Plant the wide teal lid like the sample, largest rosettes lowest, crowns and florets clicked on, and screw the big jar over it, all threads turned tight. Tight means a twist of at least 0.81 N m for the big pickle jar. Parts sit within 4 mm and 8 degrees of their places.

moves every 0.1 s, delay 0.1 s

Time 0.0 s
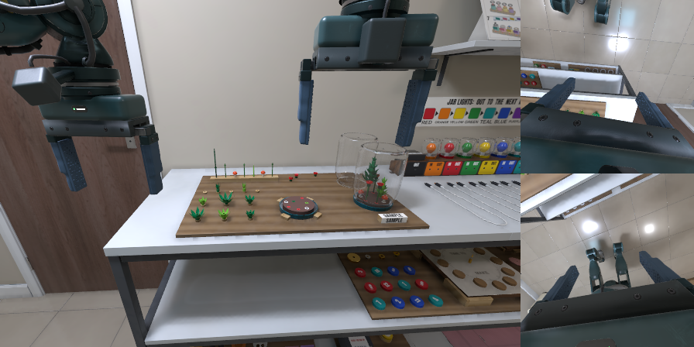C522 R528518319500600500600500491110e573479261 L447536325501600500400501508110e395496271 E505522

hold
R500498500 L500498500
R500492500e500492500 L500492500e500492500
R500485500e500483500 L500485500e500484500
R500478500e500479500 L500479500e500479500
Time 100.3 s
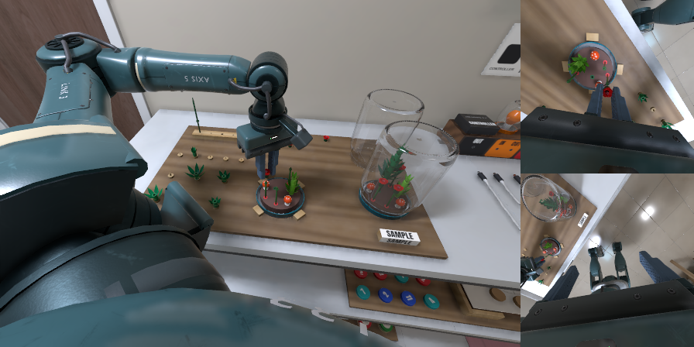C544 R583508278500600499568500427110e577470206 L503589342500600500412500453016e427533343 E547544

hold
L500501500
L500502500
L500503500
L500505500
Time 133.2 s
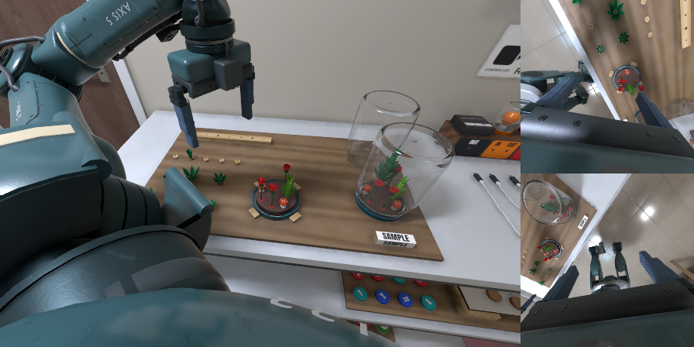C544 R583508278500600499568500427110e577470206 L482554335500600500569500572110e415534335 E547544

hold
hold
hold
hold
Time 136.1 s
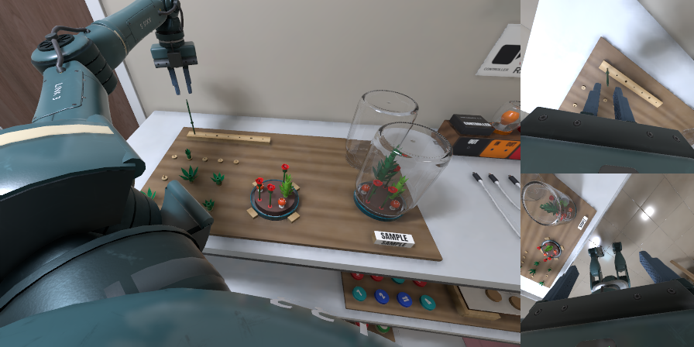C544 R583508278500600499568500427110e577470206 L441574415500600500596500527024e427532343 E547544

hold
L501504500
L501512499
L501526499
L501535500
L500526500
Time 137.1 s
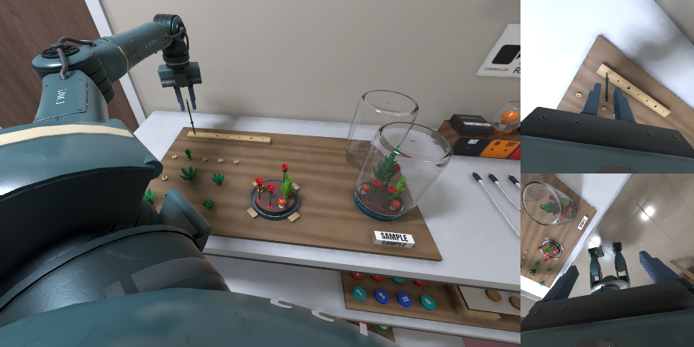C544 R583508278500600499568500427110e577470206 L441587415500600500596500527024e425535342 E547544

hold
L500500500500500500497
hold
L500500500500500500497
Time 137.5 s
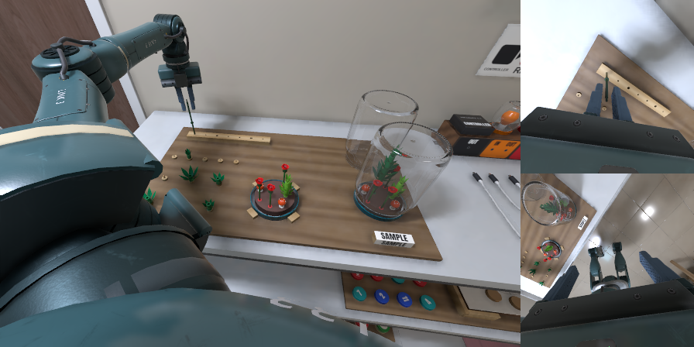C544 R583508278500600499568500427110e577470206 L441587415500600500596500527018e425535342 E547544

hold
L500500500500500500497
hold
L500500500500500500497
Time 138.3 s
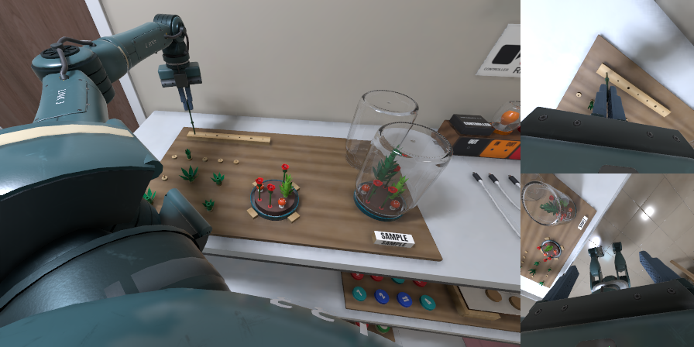C544 R583508278500600499568500427110e577470206 L441587415500600500596500527004e425535342 E547544

hold
L500498500
L500487500500500500507
L502476497500501500500
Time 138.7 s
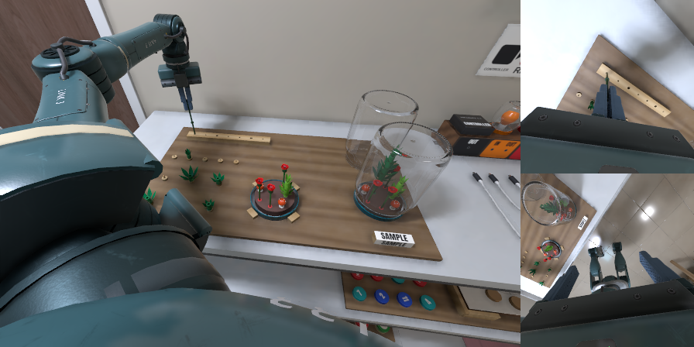C544 R583508278500600499568500427110e577470206 L441587415500600500596500527003e425535342 E547544

L512471487500503500500
L523470476500506500500
L530473468500507500500
L532478465499507500500
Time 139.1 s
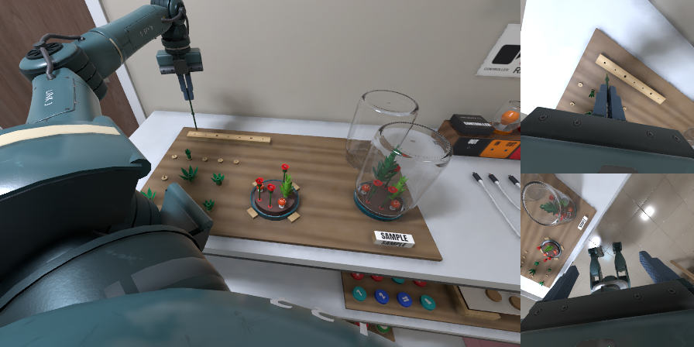C544 R583508278500600499568500427110e577470206 L447575410500600501598500522004e422534340 E547544

L534481463499508500500
L536483462499508500500
L536486462499508500500
L536488462499508500500
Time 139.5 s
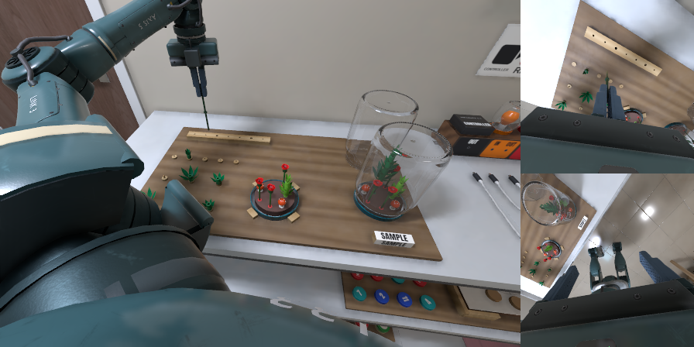C544 R583508278500600499568500427110e577470206 L461566394499600501599501511004e418535337 E547544

L536491461499508499500
L537493460499508499500
L538495461499508500500
L538498461499508500500e512491507
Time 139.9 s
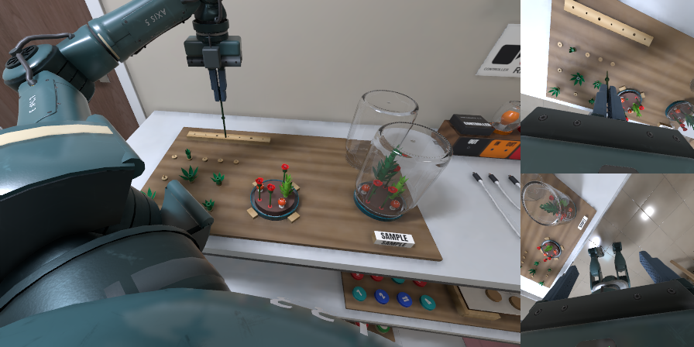C544 R583508278500600499568500427110e577470206 L479561376500600501600500497004e420533339 E547544

L538503461499508500500e513490507
L536507462499507500500
L535515463499507500500
L532522466499508499500
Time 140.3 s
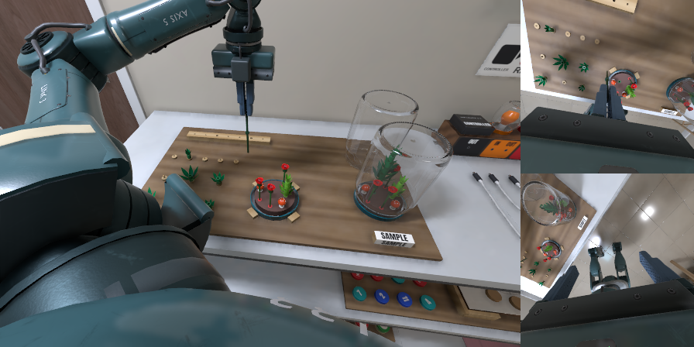C544 R583508278500600499568500427110e577470206 L494562361499600501599501487004e425530341 E547544

L526532473499508499500
L518536482499507499500
L509531490499505500500
L503520496500503500500
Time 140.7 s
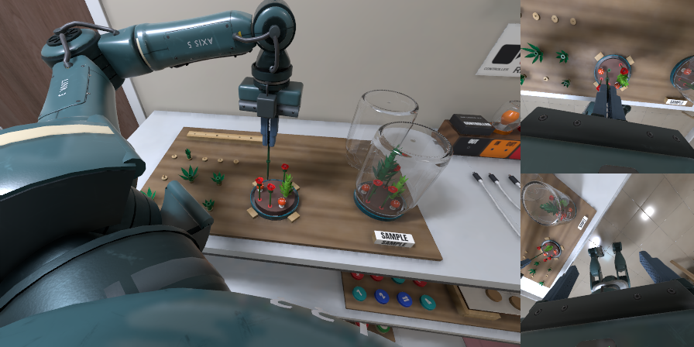C544 R583508278500600499568500427110e577470206 L505575349500600500597500476004e430531344 E547544

L501510499
hold
hold
hold
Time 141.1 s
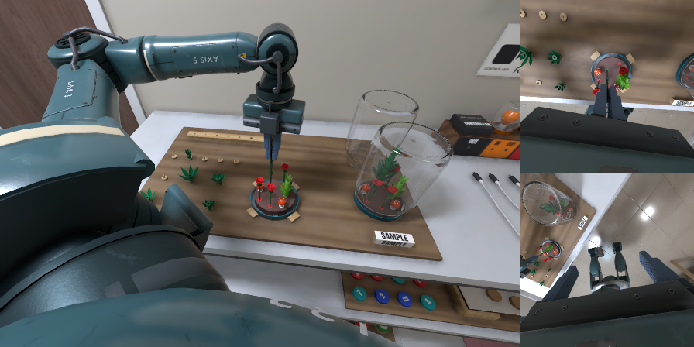C544 R583508278500600499568500427110e577470206 L506581348500600500596500473004e431532345 E547544

L500500501
hold
L500501501
L500503501
L500504500
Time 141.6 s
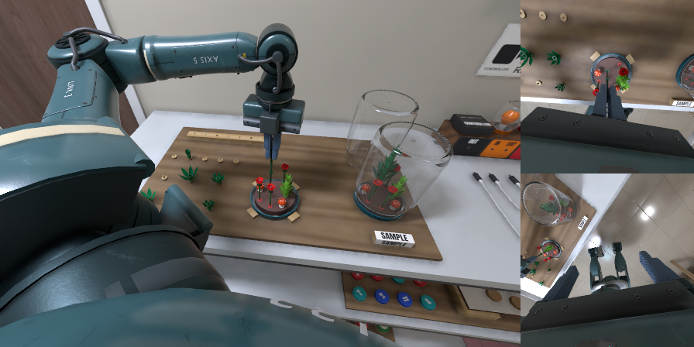C544 R583508278500600499568500427110e577470206 L506581348500600500596500473004e431532345 E547544

L500504499
L500504499
L500505500
L500506500
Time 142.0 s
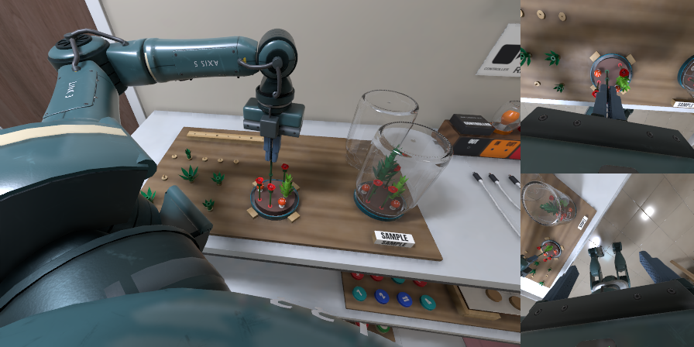C544 R583508278500600499568500427110e577470206 L506583348499600500596501473004e431532345 E547544

L500506500
L500506500
L500506500
L500505500
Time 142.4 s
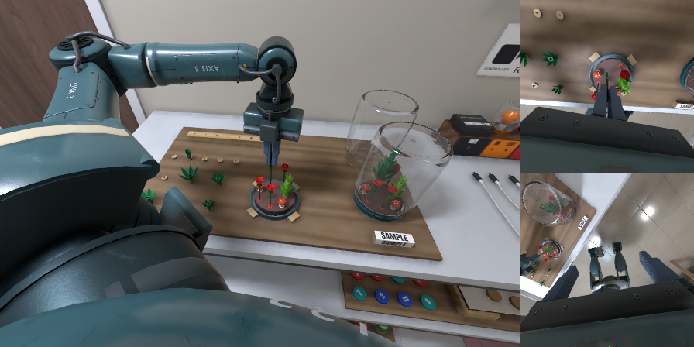C544 R583508278500600499568500427110e577470206 L506585348500600500596501474004e431533345 E547544

L500505500
L500500500
hold
hold
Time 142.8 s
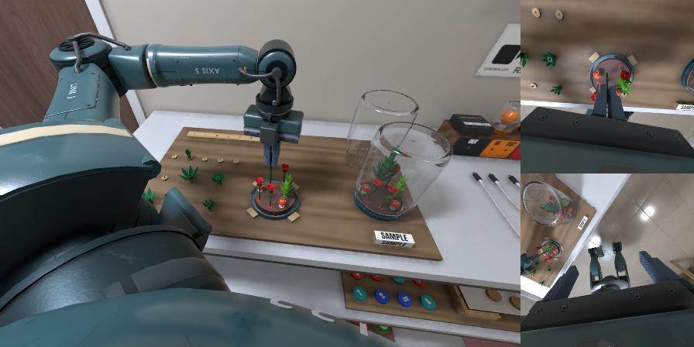C544 R583508278500600499568500427110e577470206 L506586348499600500596501473004e431533345 E547544

hold
hold
hold
hold
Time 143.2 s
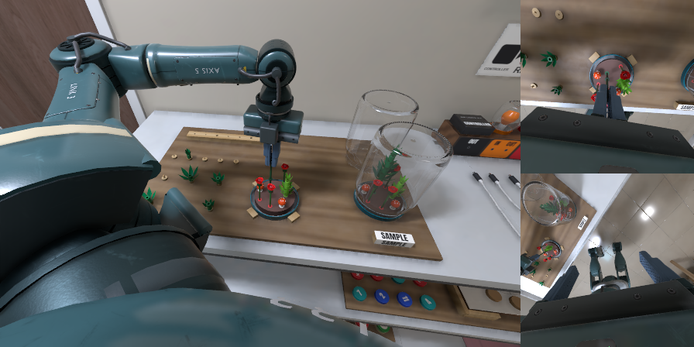C544 R583508278500600499568500427110e577470206 L506586348499600500596501473004e431533345 E547544

hold
hold
L500500500500500500513
hold
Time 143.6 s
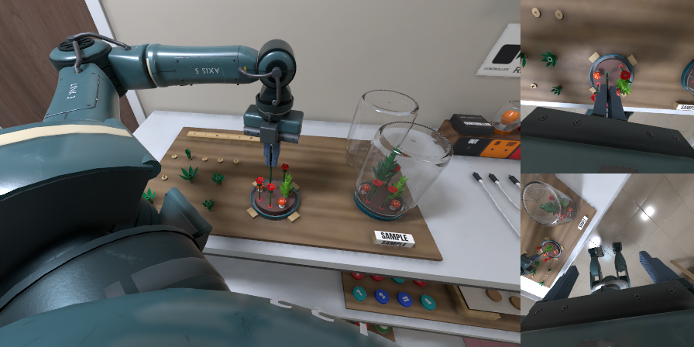C544 R583508278500600499568500427110e577470206 L506586348499600500596501473004e431533345 E547544

hold
hold
hold
hold
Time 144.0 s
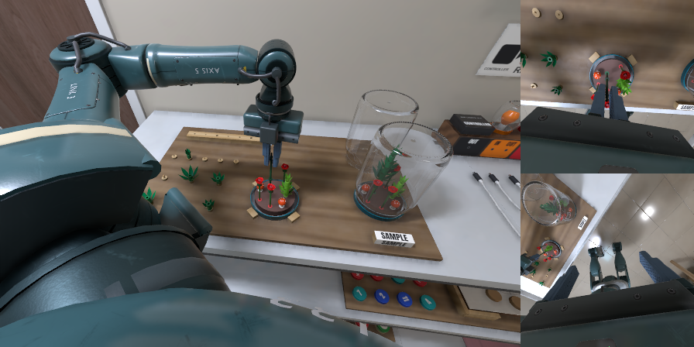C544 R583508278500600499568500427110e577470206 L506586348499600500596501473017e431533345 E547544

hold
L500496500
L500490500
L500481500
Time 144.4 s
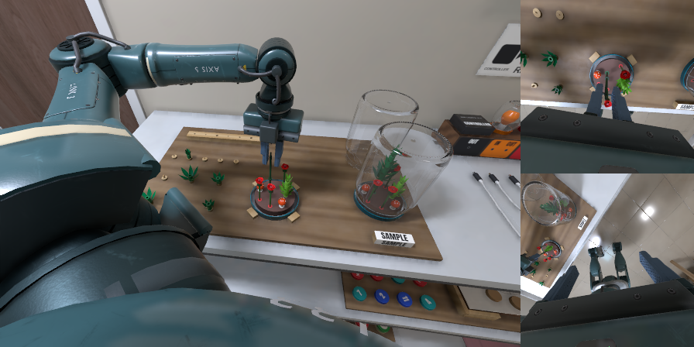C544 R583508278500600499568500427110e577470206 L506585348499600500596501473017e431533345 E547544

L499472501500500500540
L486475503500503500540
L468484506500508500540
L456496509500510500540
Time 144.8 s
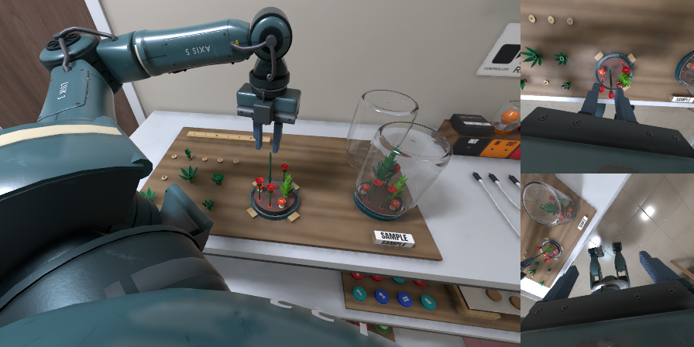C544 R583508278500600499568500427110e577470206 L501575349500600500595500470032e429532344 E547544

L453506510500511500500
L453513509500511500500
L454515509500511500500
L455518509500511500500
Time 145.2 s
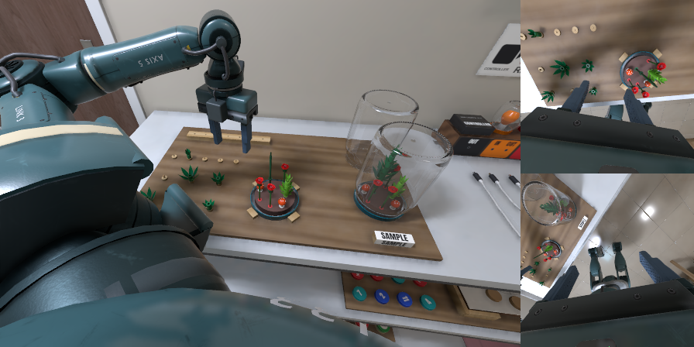C544 R583508278500600499568500427110e577470206 L480578353500600500589500455067e412538333 E547544

L457520509500511500500e474516468
L458523509500511501500e477514469
L459526509500511501500e480509470
L464529508500511500500e485505474
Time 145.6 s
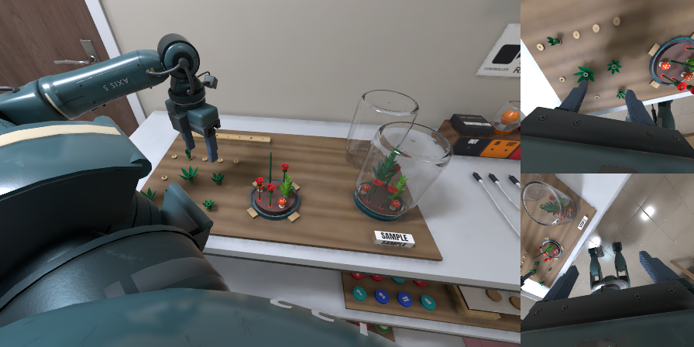C544 R583508278500600499568500427110e577470206 L461587357500600500580500441067e400544318 E547544

L470531507500510500500e488505478
L480527504500508500500e493502486
L490521502500505500500e497502493
L497511501501503500500e499502497
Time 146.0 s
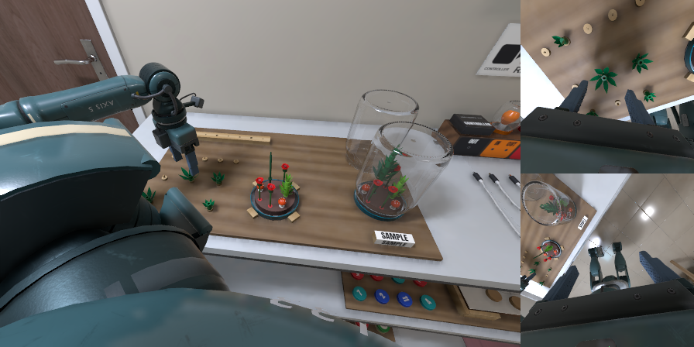C544 R583508278500600499568500427110e577470206 L449601360500600499571499430067e394546308 E547544

hold
hold
L501500500
hold
L499503501
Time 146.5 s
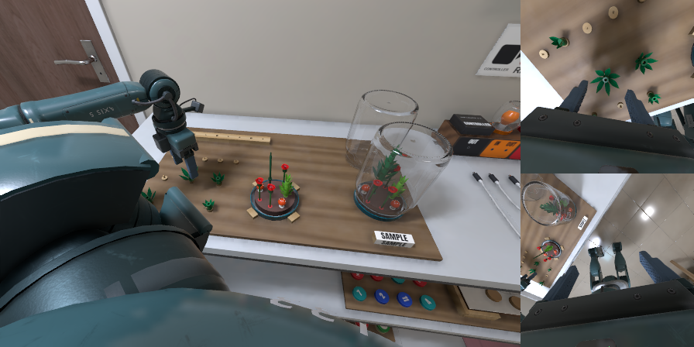C544 R583508278500600499568500427110e577470206 L449602360500600500571500429067e394546308 E547544

L497506502
L497509502
L499510501500499500500
L500508500
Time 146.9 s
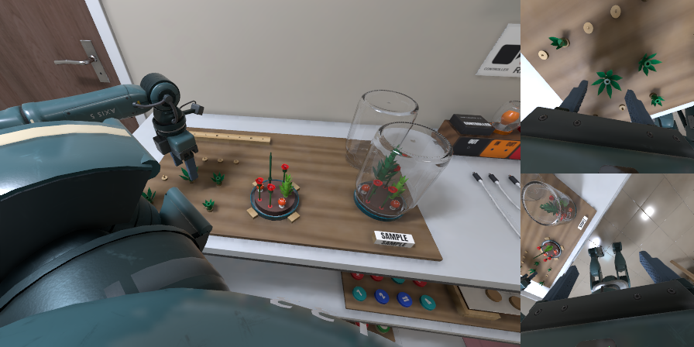C544 R583508278500600499568500427110e577470206 L448604360500600500570500429067e394546308 E547544

L500505500
hold
hold
L500500500500500500487
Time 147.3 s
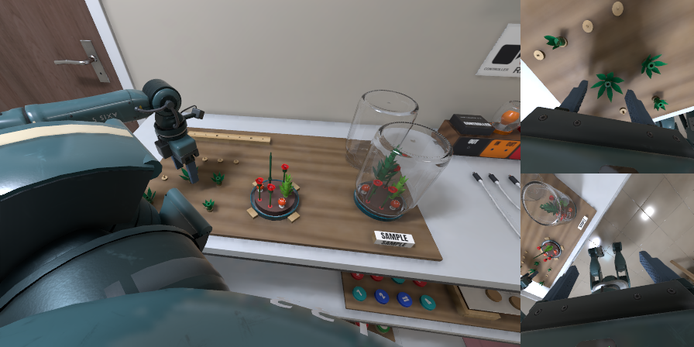C544 R583508278500600499568500427110e577470206 L448606360500600500571500430067e394546308 E547544

hold
hold
hold
hold
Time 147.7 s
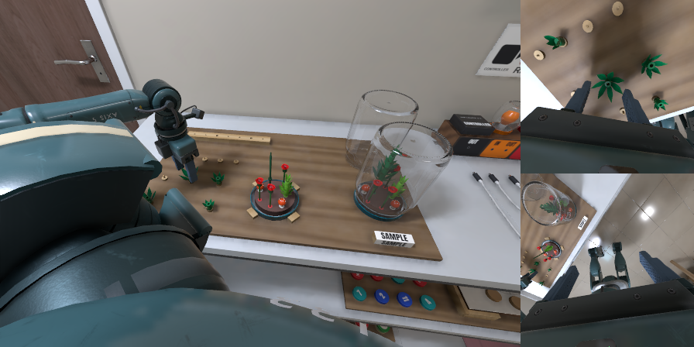C544 R583508278500600499568500427110e577470206 L448606360500600500571500430057e394546308 E547544

L500499500
L500497500
L500495500
L500493500
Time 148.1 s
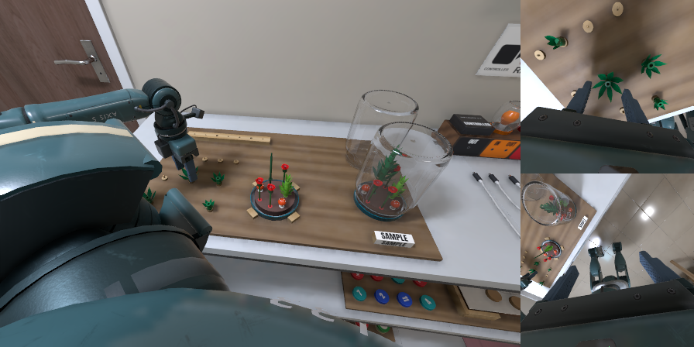C544 R583508278500600499568500427110e577470206 L448606361500600500571500430055e394546308 E547544

L500494500
L500497500
hold
hold
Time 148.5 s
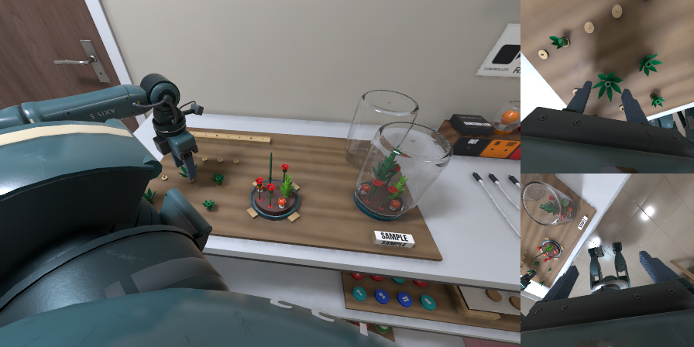C544 R583508278500600499568500427110e577470206 L448604361500600500571500430055e394546308 E547544

L503492499
L508483497
L519475493500502500500
L529471490
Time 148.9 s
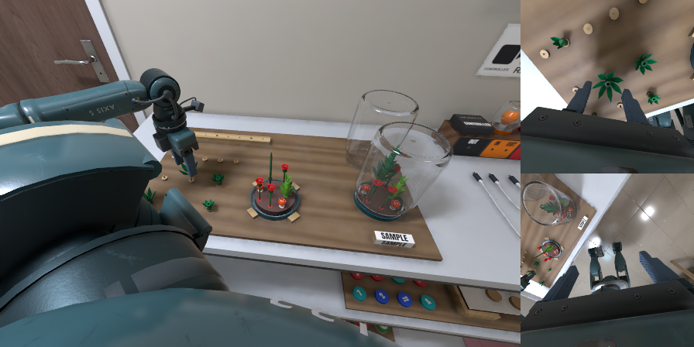C544 R583508278500600499568500427110e577470206 L450600360500600500571500430055e394545309 E547544

L534470489500502501500
L535472488500503501500
L537473488
L538474488499502500500
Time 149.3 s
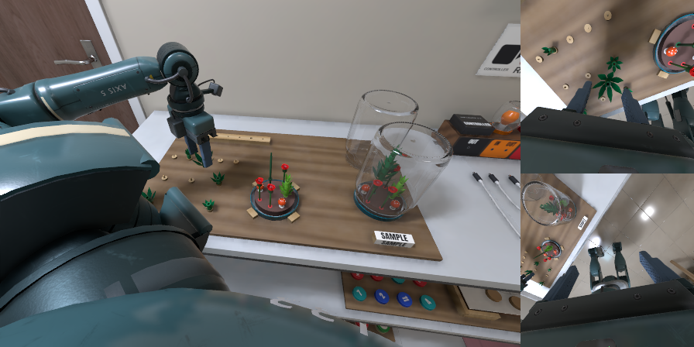C544 R583508278500600499568500427110e577470206 L464587355499600501568501427055e399543318 E547544

L538474487499503500500
L538475487
L539476487500502500500
L540478488500502500500
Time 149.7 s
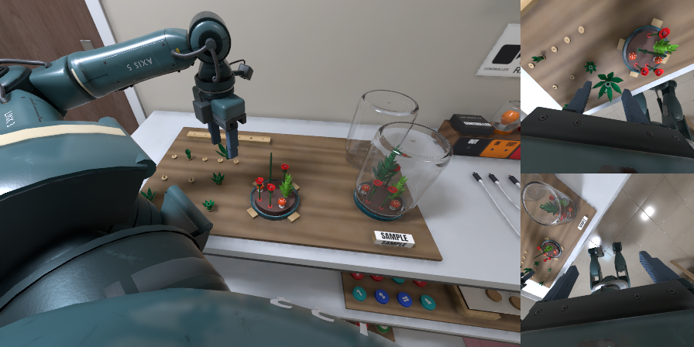C544 R583508278500600499568500427110e577470206 L481576350499600500566500425055e410538331 E547544

L540480488500502499500
L536485488500502499500e534483519
L527493491500502500500e524487513
L516500495e514494507
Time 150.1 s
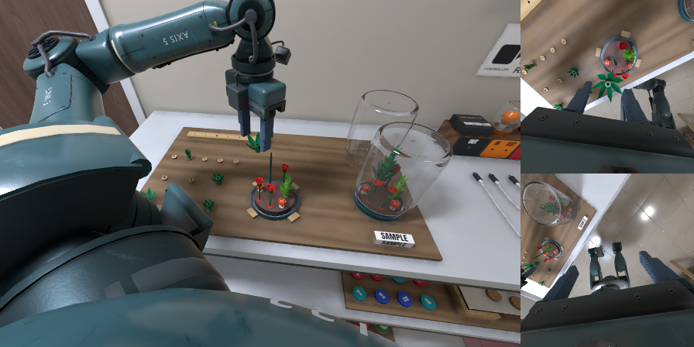C544 R583508278500600499568500427110e577470206 L499567344500600500563500423055e426531342 E547544

Le505498502
L502501500
hold
hold
